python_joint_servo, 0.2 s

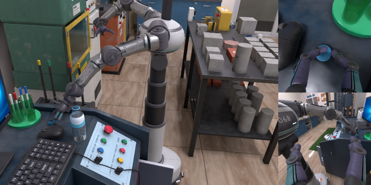R joints 116 40 32 88 29 -81 -34, 319 -99 1128, -33 94 -7, 94 33 -5, 83, tips 0 -50 96, 8 49 97, -8 49 97. L joints 83 21 -9 40 -48 -3 146, 486 424 879, 56 40 -73, 45 -88 -14, 16, tips 0 17 96, 8 -1 95, -8 -20 97. Torso joints 415. Camera 93 1337 1573, 1 -87 -50, -100 -3 4
right.servo_j([2.027, 0.695, 0.560, 1.528, 0.505, -1.408, -0.587])
right.gripper.move(0.083)
right.move_thumb(0.000, -0.050, 0.096)
right.move_index(0.008, 0.049, 0.097)
right.move_middle(-0.008, 0.049, 0.097)
left.servo_j([1.444, 0.358, -0.159, 0.691, -0.841, -0.054, 2.555])
left.gripper.move(0.016)
left.move_thumb(0.000, 0.017, 0.096)
left.move_index(0.008, -0.001, 0.095)
left.move_middle(-0.008, -0.020, 0.097)
torso.move(0.415)

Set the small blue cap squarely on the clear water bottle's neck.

left.servo_j([1.486, 0.345, -0.201, 0.745, -0.830, -0.036, 2.569])
left.gripper.move(0.000)
left.move_thumb(0.000, 0.011, 0.095)
left.move_index(0.008, 0.001, 0.095)
left.move_middle(-0.008, -0.012, 0.095)
